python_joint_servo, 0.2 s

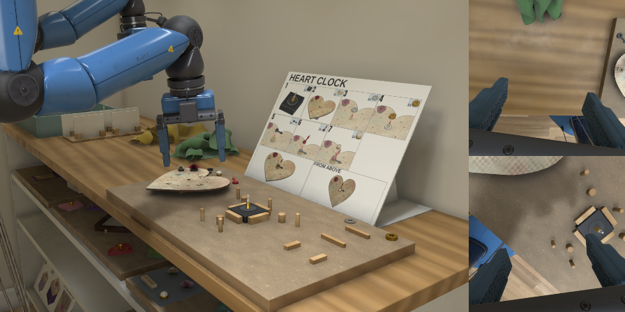R joints 0 -9 116 0 -102 134, 397 -215 142, 10 0 -100, 72 -69 7, 94. L joints 1 29 88 3 -113 160, 602 213 256, 6 -5 -100, -35 -94 3, 94. Torso joints 845. Base. Camera -232 -908 384, 71 66 -25, 68 -73 -1
right.servo_j([-0.001, -0.155, 2.028, 0.001, -1.776, 2.335])
right.gripper.move(0.094)
left.servo_j([0.017, 0.501, 1.539, 0.057, -1.975, 2.798])
left.gripper.move(0.094)
torso.move(0.845)
base.move(0.000, 0.000, 0.000)

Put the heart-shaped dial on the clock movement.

right.servo_j([0.007, -0.156, 2.027, 0.005, -1.773, 2.329])
left.servo_j([0.012, 0.501, 1.540, 0.054, -1.976, 2.801])
base.move(0.000, 0.006, 0.073)
